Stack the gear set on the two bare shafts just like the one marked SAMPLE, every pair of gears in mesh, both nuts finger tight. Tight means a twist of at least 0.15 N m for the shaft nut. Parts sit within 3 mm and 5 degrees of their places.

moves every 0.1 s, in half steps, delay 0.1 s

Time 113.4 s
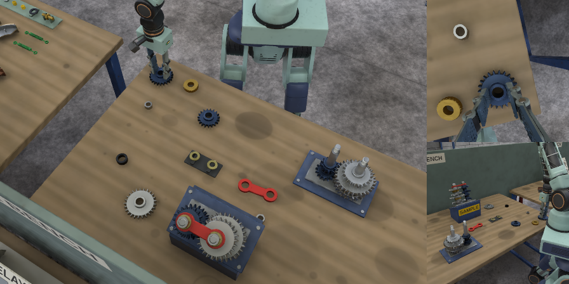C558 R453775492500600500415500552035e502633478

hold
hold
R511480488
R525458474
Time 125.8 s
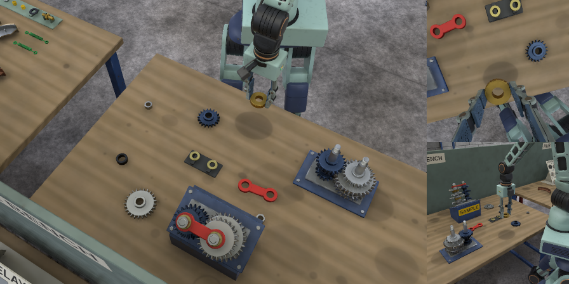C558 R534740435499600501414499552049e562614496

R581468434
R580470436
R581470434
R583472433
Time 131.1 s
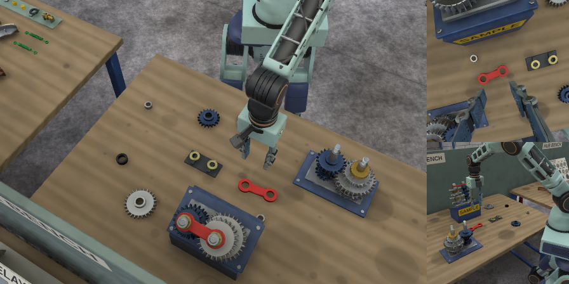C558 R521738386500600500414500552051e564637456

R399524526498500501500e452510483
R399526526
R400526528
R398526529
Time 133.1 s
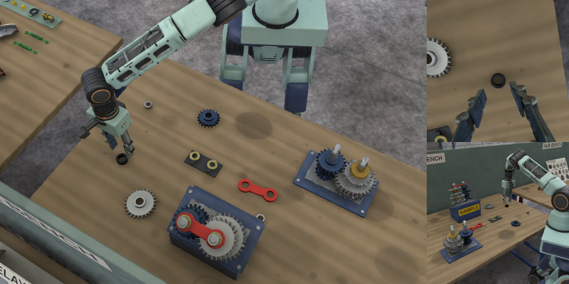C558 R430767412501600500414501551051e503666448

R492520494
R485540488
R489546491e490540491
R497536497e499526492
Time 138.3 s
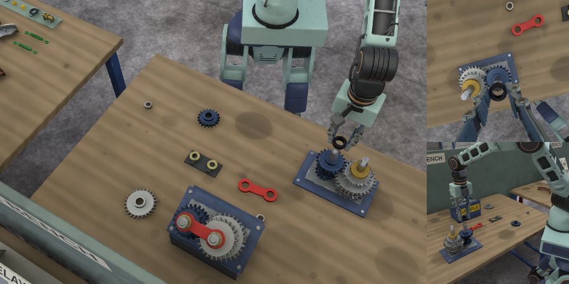C558 R578730394500600500414500552034e587630477

R499522498
R499526498
R500526500
R501526502
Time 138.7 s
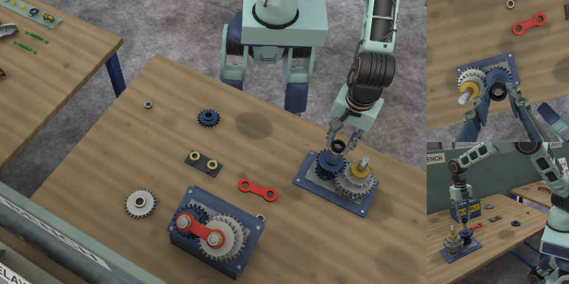C558 R578735394500600500414500552034e588631475

R501526502
R500532500
R500540500
R500546500
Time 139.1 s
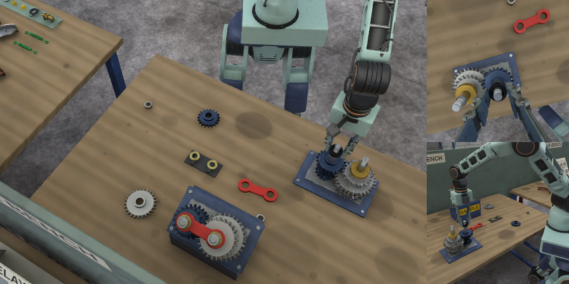C558 R578742394500600500414500552034e589633473

R500544500
R499528498
R500516500
R500506500
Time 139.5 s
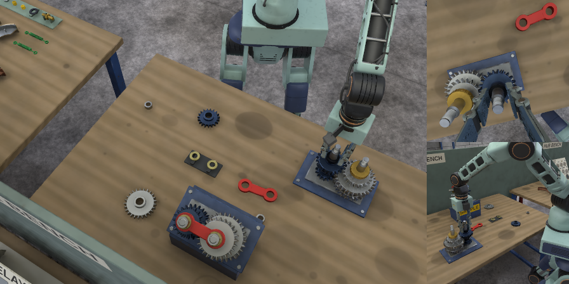C558 R578750394500600500414500552034e590636470

hold
hold
R500502500500500500514
R500496500500500500513
R500472500e502492512
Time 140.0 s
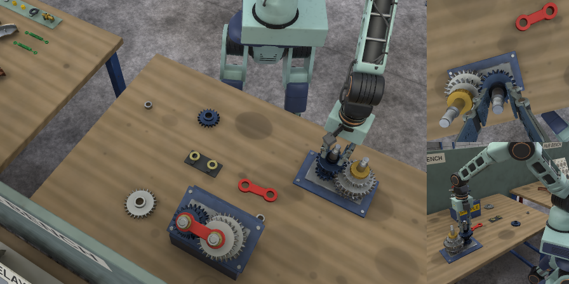C558 R578750394500600500414500552037e590636470

R496442501500500500508
R485422499
R464418493
R435440491498500501500
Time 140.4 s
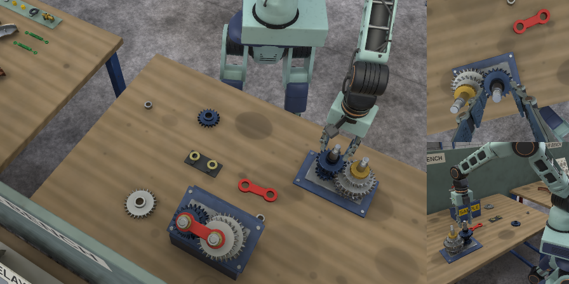C558 R576736393500600499414500552050e586631474

R413466488497500503500
R402484485497500503500e469496483
R399492484e471500476
R397494485496500501500e466502476
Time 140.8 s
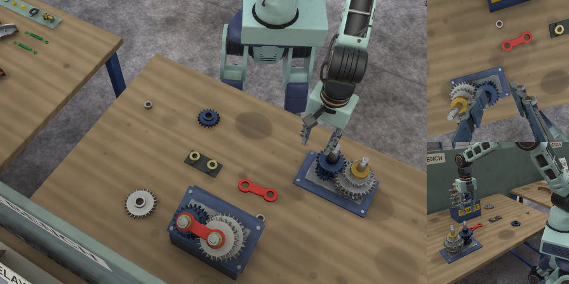C558 R560730391499600498414500552050e580629473

R397494483
R400492486497500503500
R400494486497500503500
R397494485495500504500
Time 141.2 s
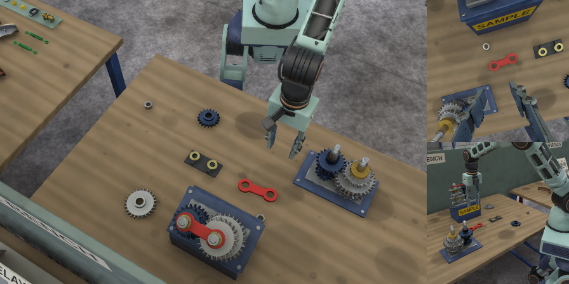C558 R534728388498600495414500552050e570630466

R397496485
R397498485497500503500e461516467
R399502484495500504500e461518467
R397504485495500504500e453520470
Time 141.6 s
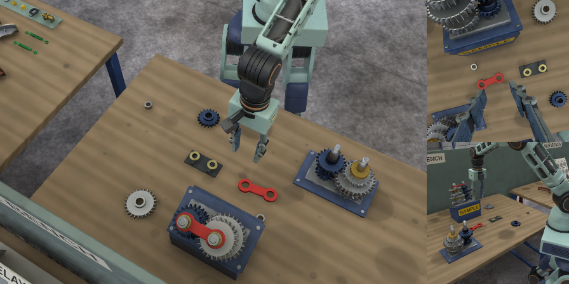C558 R512727385496600493414500551050e560633459

R395506485495500504500e447522470
R397510485e446526468
R402516485494500502500e445528468
R400522486
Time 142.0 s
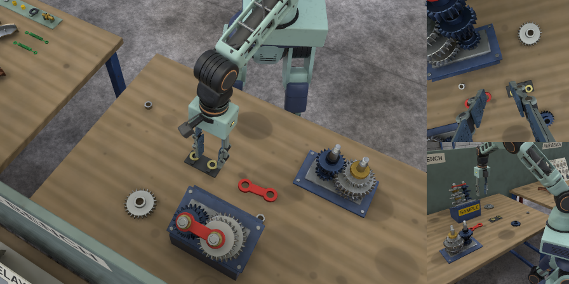C558 R492729382494599491414500551050e551638453

R404526487497502503500
R404536485497502503500
R411544486495500504500
R413550488
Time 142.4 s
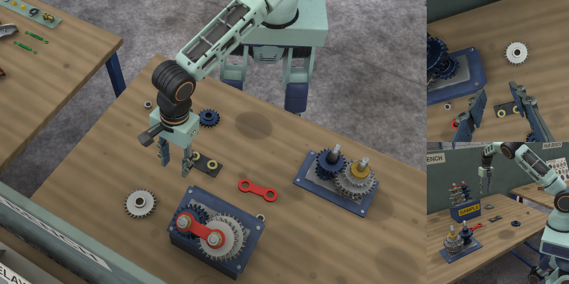C558 R471735379493599489414500552050e537647446

R413556488495500504500
R423562486494500502500
R435566489494500502500
R455568492
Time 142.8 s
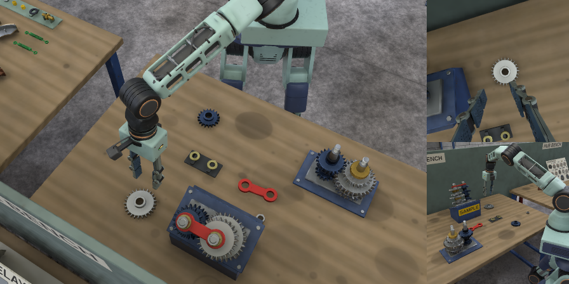C558 R450749376492599487414500552050e519661442

R473570495e483544489
R490560495
R499552498
R500530500
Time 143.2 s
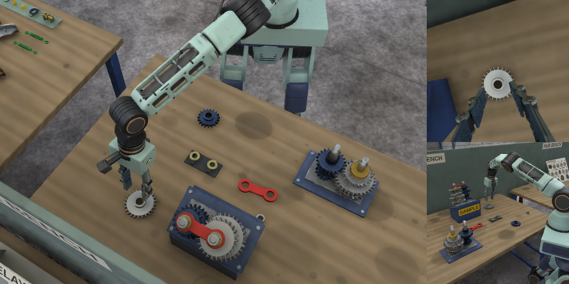C558 R445763375492599486414500552050e516670440

hold
hold
hold
R497516492
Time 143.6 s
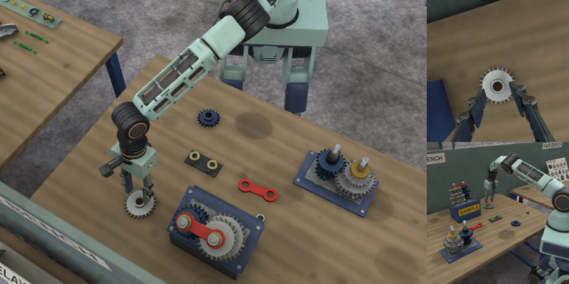C558 R445766375491599485414500552050e516670439

R495534487
R497540491
R499532498
R500520500
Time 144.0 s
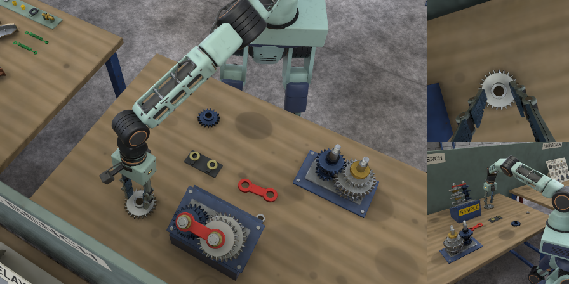C558 R445771373491599486414500552050e514675439

R500512500
hold
R500502500
hold
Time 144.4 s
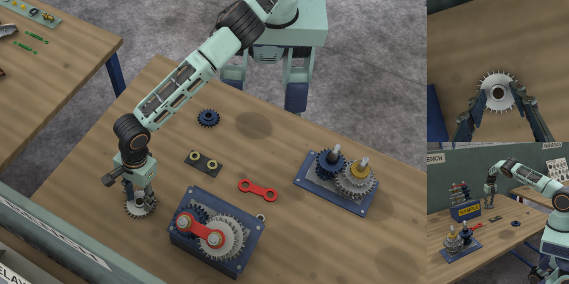C558 R445774374491599485414500552050e514676438

R500500500500500500473
hold
hold
hold
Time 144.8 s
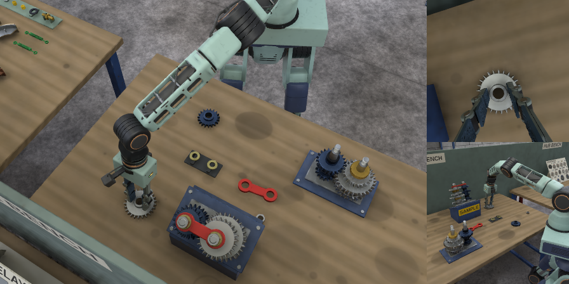C558 R445774373491599485414500552034e514676438

hold
hold
hold
hold
R511478509
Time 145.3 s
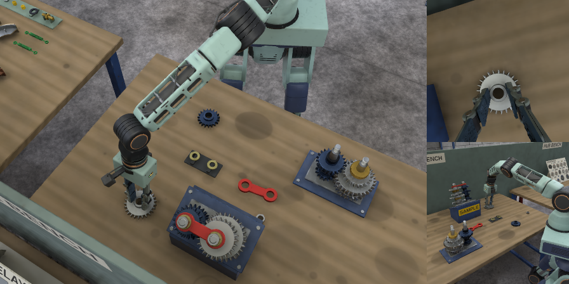C558 R445774373491599485414500552034e514676438

R526454519
R548438534
R564440550e574410517
R575446557502502499500e576412524
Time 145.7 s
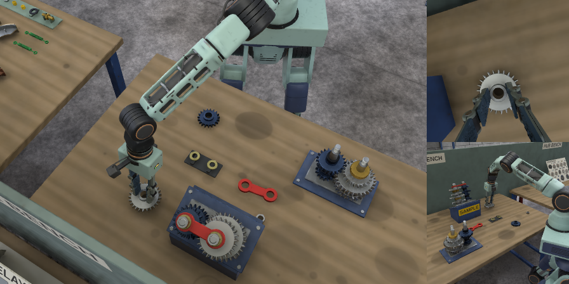C558 R450767378491598485414500552034e520665440

R577448558502502499500e571416533
R578450555
R581452550
R586454540502502499500
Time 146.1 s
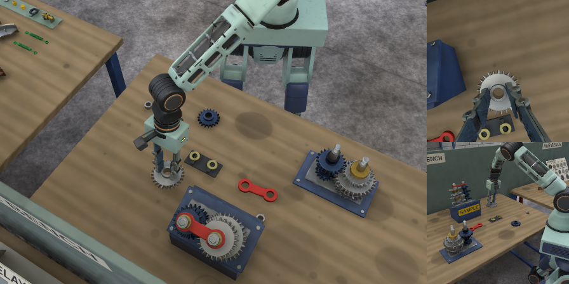C558 R469755391490598484415500552034e540642450

R590456528
R594458520
R596460513e565466541
R599462506
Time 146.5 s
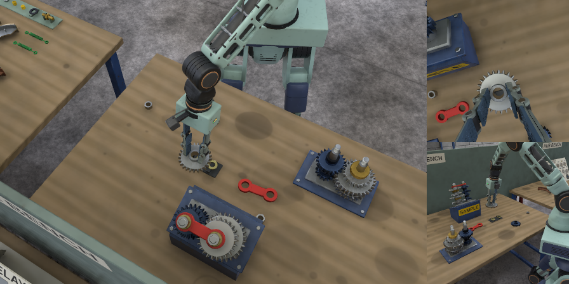C558 R487747397490598485415500553034e550633458

R600464501502502499500
R602464496
R601464493
R599466487
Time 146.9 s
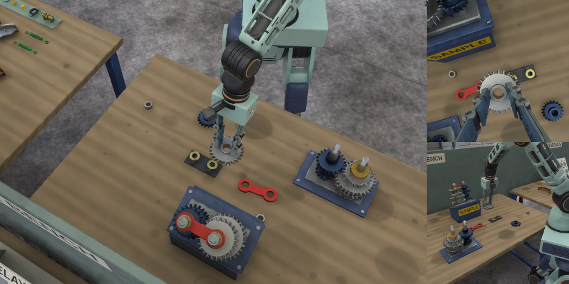C558 R511739397490598485416500554034e566626469

R600468484500502500500e550496529
R598470483e548500523
R602472482e543502521
R602472482501500497500e539504520
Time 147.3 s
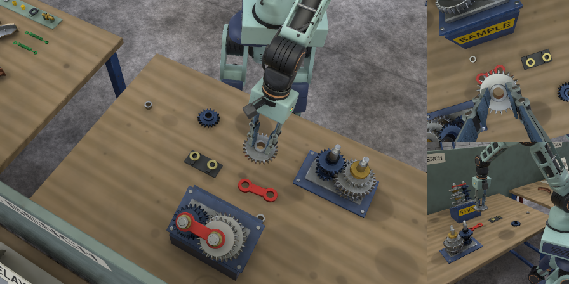C558 R530734394490598485416499555034e574626474

R599470481
R597470479500502500500
R597472481
R602472482
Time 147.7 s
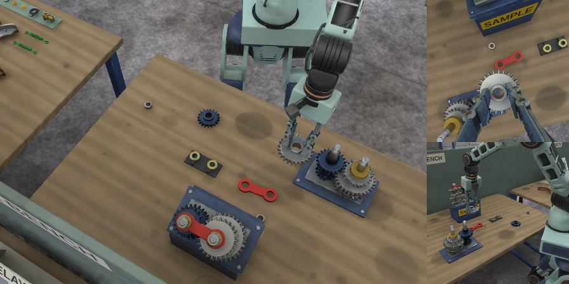C558 R555727389490598486417499556034e585628479

R599472481e536516507
R600476482499500498500e539520503
R597486486
R590500490
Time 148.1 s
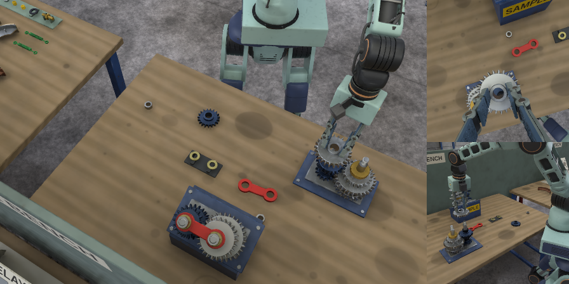C558 R574722385490599486417499556034e591631480

R575514495
R559520499
R547522503
R527512503
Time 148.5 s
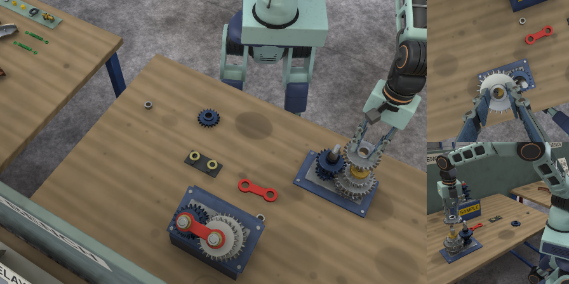C558 R591725384490598486417500556034e598636479

hold
hold
R500496500
R500498500500502500500
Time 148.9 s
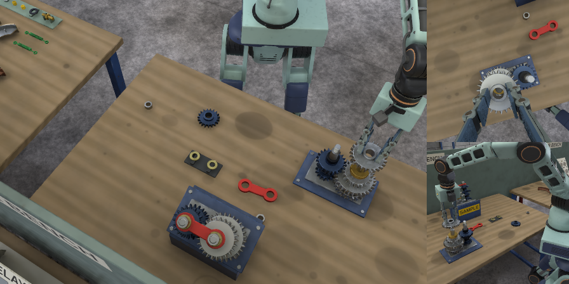C558 R595727384490598486417500556034e599636480

R500508500
R500520500
R500526500
R500524500
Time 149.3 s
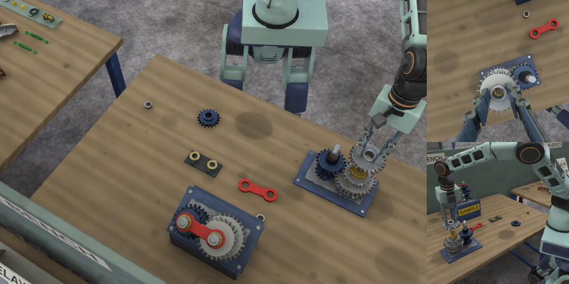C558 R595730384490598486418500557034e600637479

R499524503
R499526503
R498532501
R500538500e514518491
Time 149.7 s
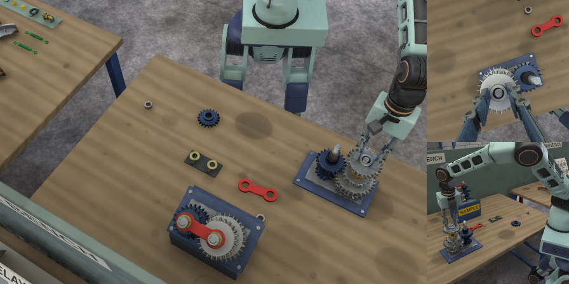C558 R595736384490598486418500557034e601639478

R500528500
R500514500
R500504500
hold
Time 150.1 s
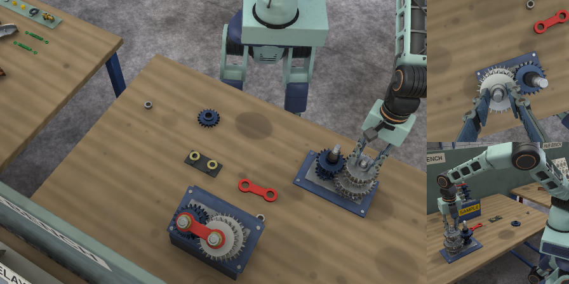C558 R595743384490598485418500557034e603642476

hold
R500502500500500500514
R500496500500500500512
R496472501
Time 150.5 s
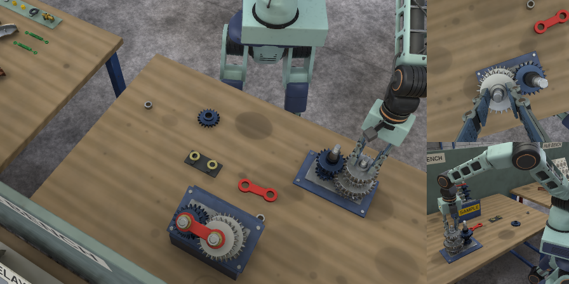C558 R595743384491598485418500557038e603642476

R488444508500500500508
R465432523502500499500
R443436537504498499500
R425448547
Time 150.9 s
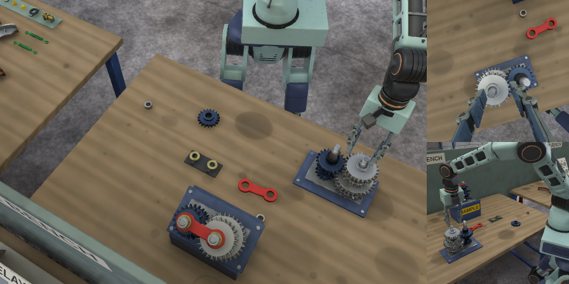C558 R588729388491599486417500556050e596633482

R417464554504500499500
R413484555506500498500e454460531
R411500554506498498500e456468526
R411514556506498498500e457472521
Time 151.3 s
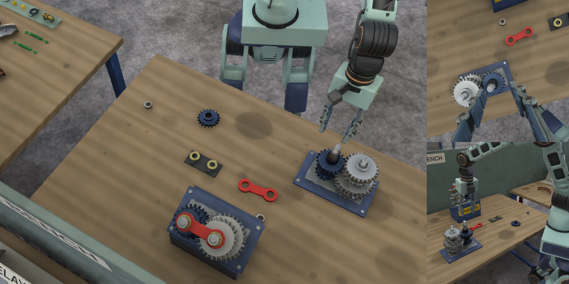C558 R571725399493599488417501555050e588625488

R413522555
R416530552506500498500
R416536552506498498500
R418540552506498500500
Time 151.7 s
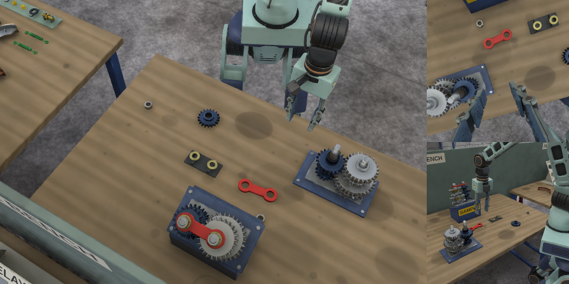C558 R552730411496600491416501555050e577619492

R419542553506498500500
R420544551504498499500
R420546549504500499500
R420546549504500499500e478506467
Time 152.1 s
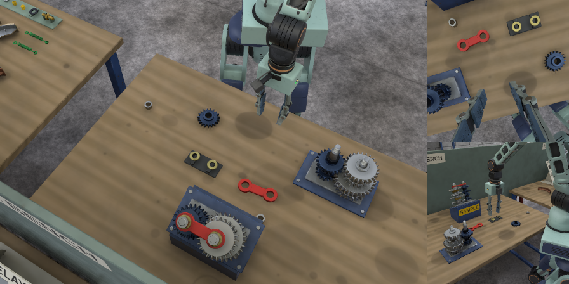C558 R532741424498600495415501553050e567617488

R421548548504498499500
R420550551504498499500
R420548551504500499500
R420548549504500499500
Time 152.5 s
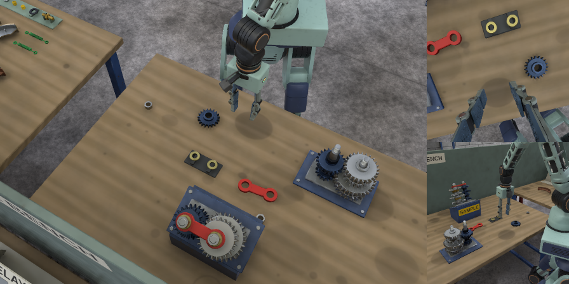C558 R515752435500600498415501552050e560619479

R423548548504498499500
R432544543
R443540537501500502500
R451534530
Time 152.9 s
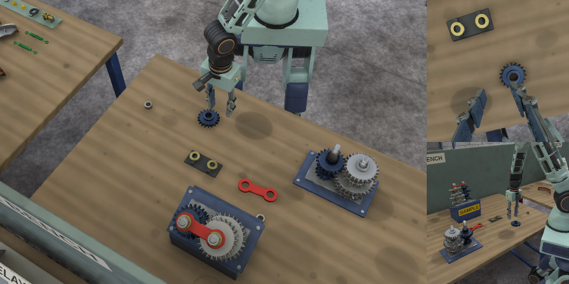C558 R501761444501600500414501552050e551623472

R460528525
R479516514
R493506505
hold
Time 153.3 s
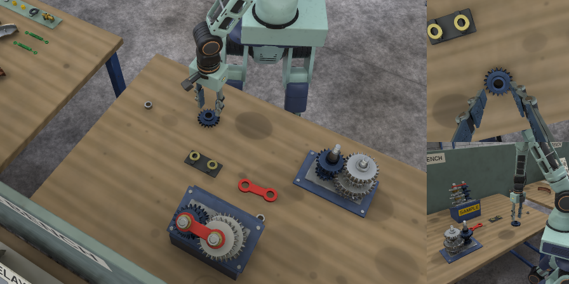C558 R494766448500600500414500552050e544625468

hold
R497516497
R494534494
R494538494e485524469
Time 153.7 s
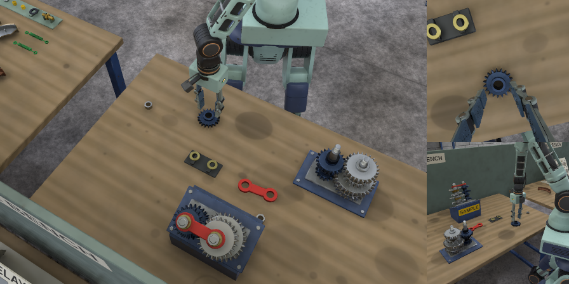C558 R494770448500600500414500552050e542628465

R497530497
R500520500
R499512503
R500506500
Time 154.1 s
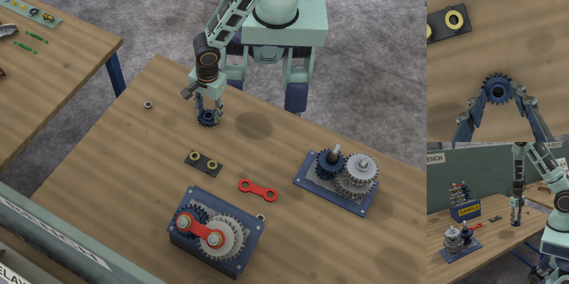C558 R493774447500600500414500552050e540631461

hold
hold
R500500500500500500472
hold
hold
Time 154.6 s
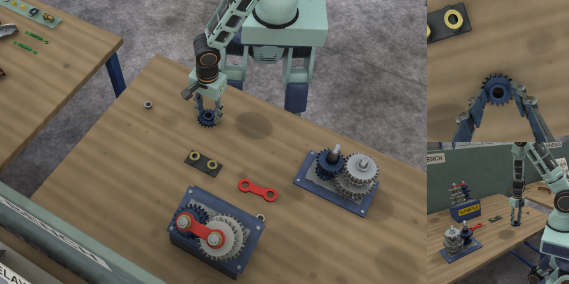C558 R493775447500600500414500552050e539631461

hold
hold
hold
hold
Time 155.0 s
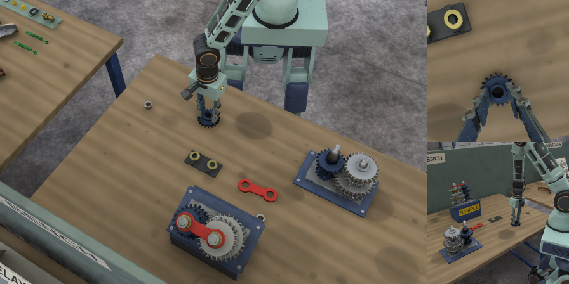C558 R493775447500600500414500552035e539631461

hold
R513476494
R526452485
R549442470500502500500
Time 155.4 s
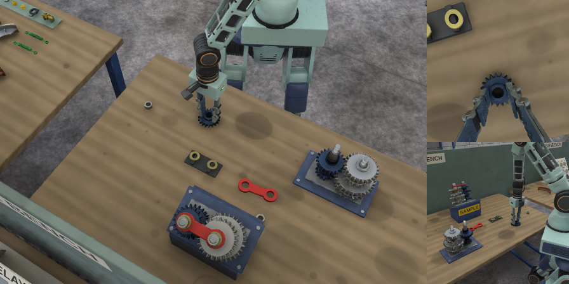C558 R494773447500600500414500552034e541630462

R568446457500504500500
R578448450
R580450451500504500500e569486533
R580452451
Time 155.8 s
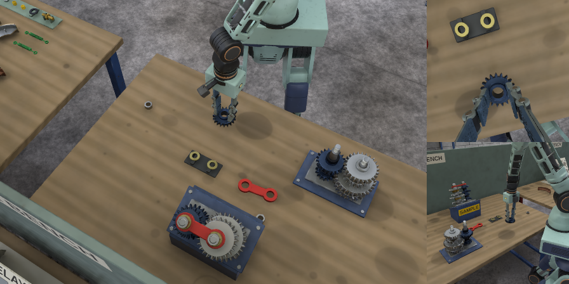C558 R510760437499600500416500554034e559623472

R580452451501502497500
R580452449501504497500
R579452452
R580452451500502500500
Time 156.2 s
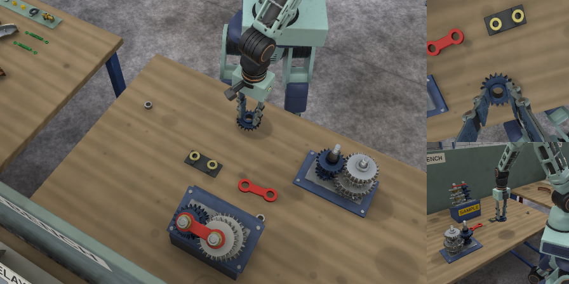C558 R525751427500600500417500556034e567622477

R579452452500504500500e537502521
R579454452e535506515
R579452452499502498500e531506510
R578452450499504498500
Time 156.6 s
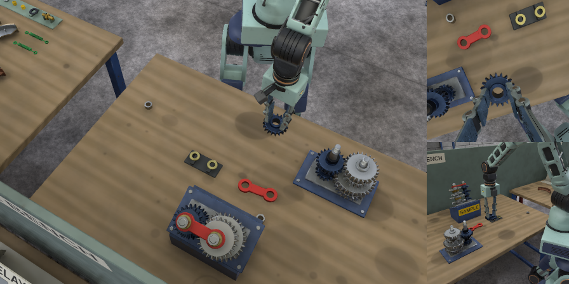C558 R542740416500600501418499558034e575622482

R580452449
R582456448500502500500
R580460451498502501500
R575474455497502499500
